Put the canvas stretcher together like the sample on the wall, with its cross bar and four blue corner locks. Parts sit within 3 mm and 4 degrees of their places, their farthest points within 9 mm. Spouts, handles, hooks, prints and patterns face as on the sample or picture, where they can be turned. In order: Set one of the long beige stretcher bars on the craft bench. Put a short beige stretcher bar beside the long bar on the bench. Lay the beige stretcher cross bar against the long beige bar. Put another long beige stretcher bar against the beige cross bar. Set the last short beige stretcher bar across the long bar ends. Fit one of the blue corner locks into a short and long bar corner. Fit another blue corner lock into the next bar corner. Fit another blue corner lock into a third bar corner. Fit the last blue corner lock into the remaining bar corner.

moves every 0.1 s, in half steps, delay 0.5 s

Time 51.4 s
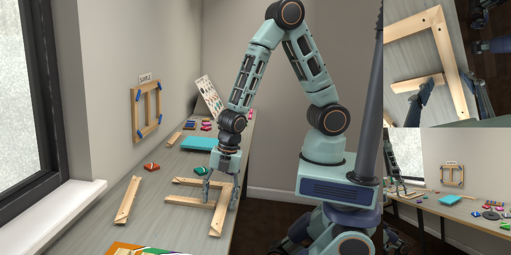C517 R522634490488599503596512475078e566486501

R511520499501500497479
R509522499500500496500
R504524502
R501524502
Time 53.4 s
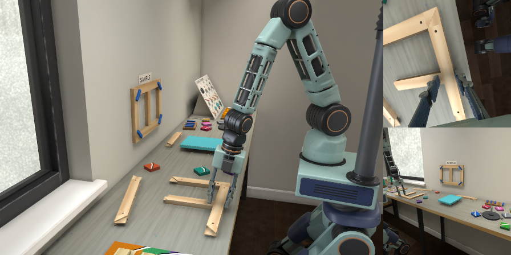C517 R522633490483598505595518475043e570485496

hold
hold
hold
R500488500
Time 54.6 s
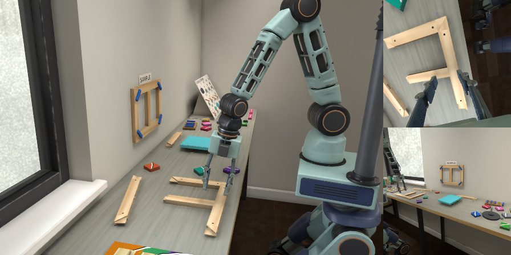C517 R518621492485599504596516477052e578481503

R405502547500492496500
R408502545501490497500
R407500546499490498500
R407500546498492497500
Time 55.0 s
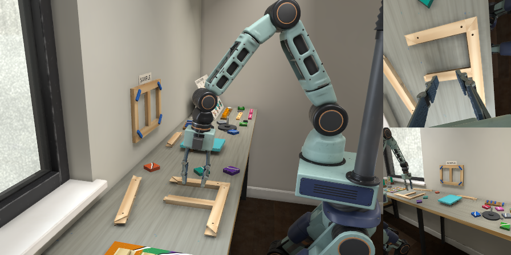C517 R499620501490599503598510482052e567486510

R407502546500492496500
R405502547501492497500
R405500547499492498500
R412504543499492498500
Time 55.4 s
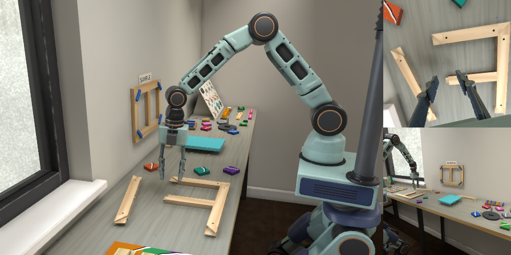C517 R479620511494600502599506489052e554496517

R425510538499494498500
R453516522500496500500
R480520509
R494512501
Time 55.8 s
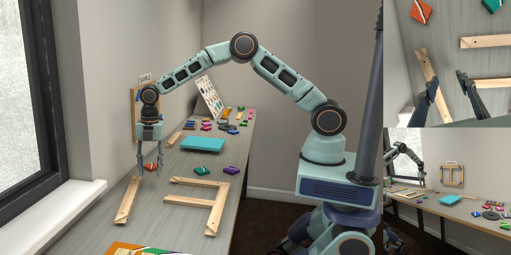C517 R458620521499600501600502495052e541511523

hold
hold
hold
R496512498
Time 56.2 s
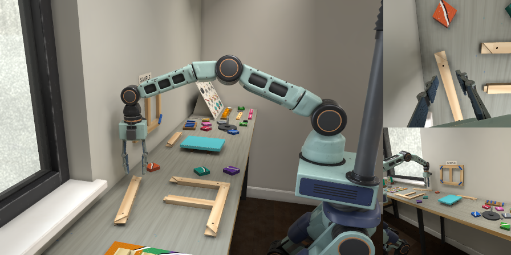C517 R445623528501600499600499500052e529531525

R494526494
R495538491
R496540493
R498538497
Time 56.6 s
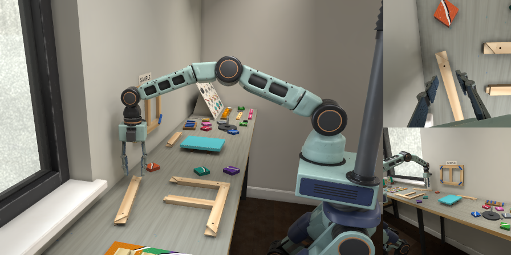C517 R445624528500600500600500500052e529531525

R498530501
hold
R500504500
R500500500
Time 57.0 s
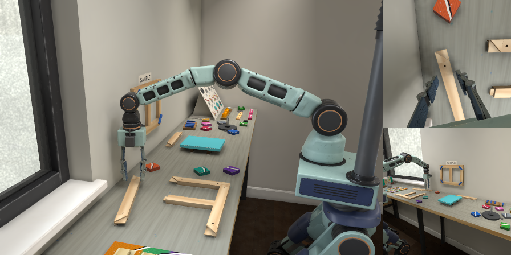C517 R444629527500600500600500500052e528534524

R500500500500500500472
hold
hold
hold
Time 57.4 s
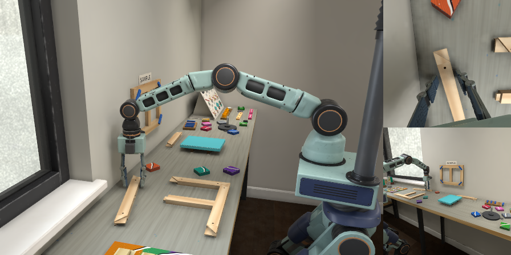C517 R444635527500600500600500500052e527537524

hold
hold
hold
hold
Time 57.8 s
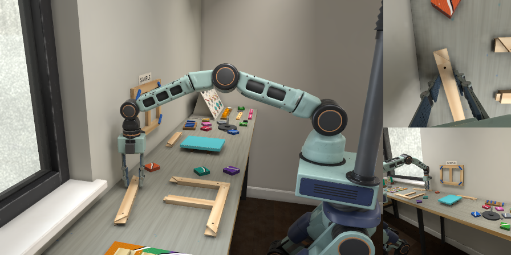C517 R444635527500600500600500499035e527537524

R500488500
R500474500
R503450501500502500500
R509432499500504500500
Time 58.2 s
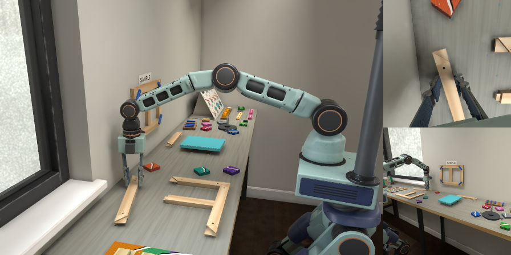C517 R444635527500600500600500499033e527537524

R538434499500510500500
R571450499499520498500
R590476499499526498500
R594498499499526498500
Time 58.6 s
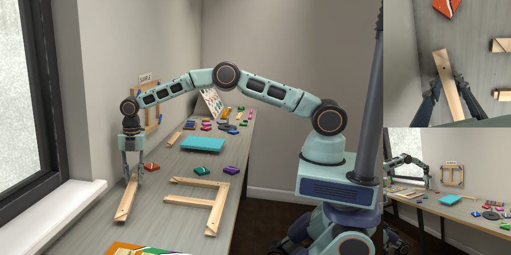C517 R444631527500600500600500499033e527536524

R577526497499520498500
R552544498498514497500
R525544499498508497500
R507532500
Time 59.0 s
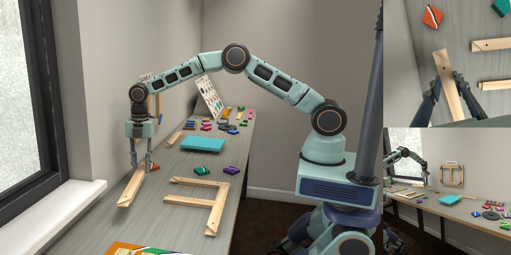C517 R454619527499600501599501488033e535520525

R500514500
hold
hold
R502508499
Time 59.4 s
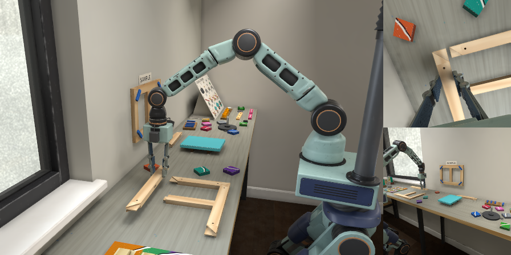C517 R469625526500600500597500475033e543509525

R502516499
R502524499
R499526498
R499524498
R500520500
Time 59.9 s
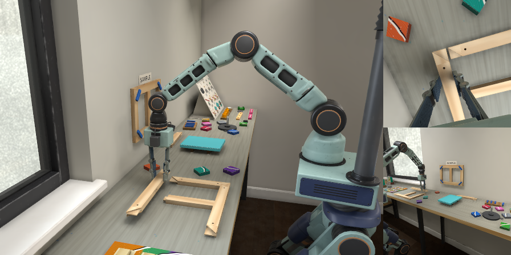C517 R469628526500600500597500474033e542510526

R506510499
R511504499
R512504498
R514504497500498500518
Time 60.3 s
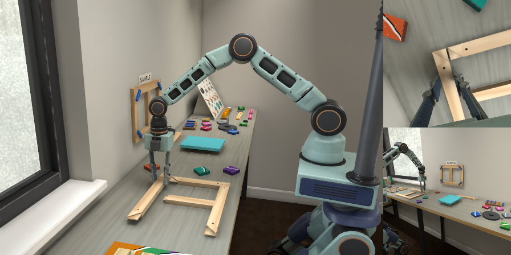C517 R469633526501600500597499474033e540512526

R511504499
R503502498500500500500
hold
R500498500
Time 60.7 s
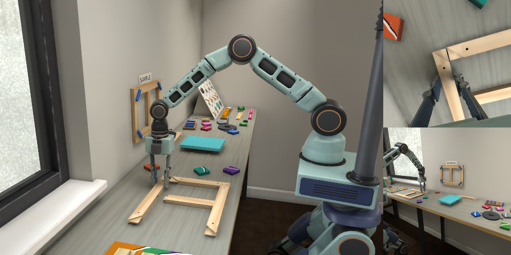C517 R470635526500600500597500474033e540513526

R500490500
R501480502500500500540
R508470514501500497540
R519468529499498494539
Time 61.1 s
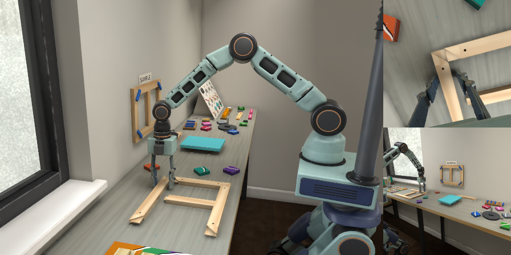C517 R472635526500600500597500475051e541512526

R530478548497496490500
R536496560498496488500
R532516551499498489500
R520528530499500494500
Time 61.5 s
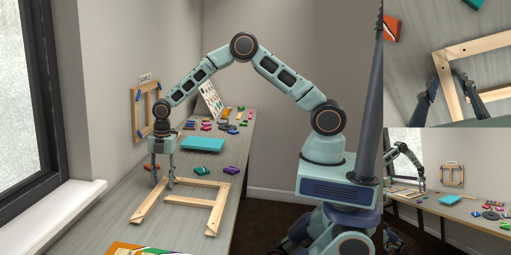C517 R472633526500600500597500475053e542511526

R510528513
R505524504499500498500
R502520499
R503516498500500500493
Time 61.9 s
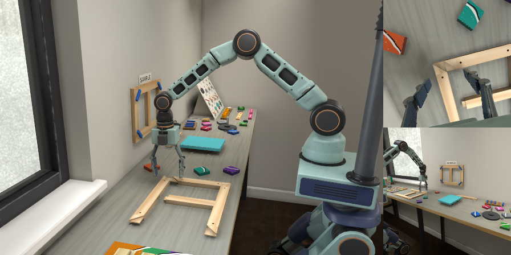C517 R478629535506600499597494477092e545509531

R505520497
R506524499501500502485
R512524498500502500500
R516524496499502503481
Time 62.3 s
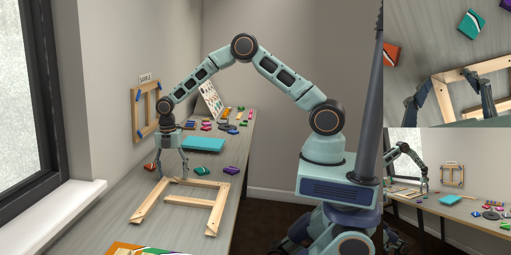C517 R481634539510600498597490477092e544512534

R516524496499504503500
R516524496500504500477
R508526498499502498500
R500526500498500501481
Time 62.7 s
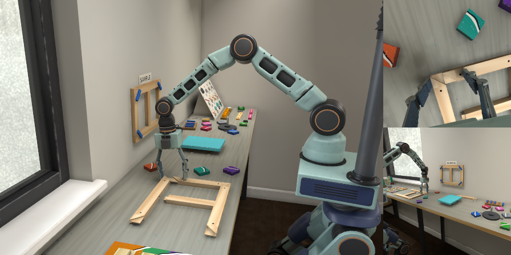C517 R481634539511599498597489477084e543513534

R496526500498500501500
R492526502500500500482
R494530501501500502500
R498532501
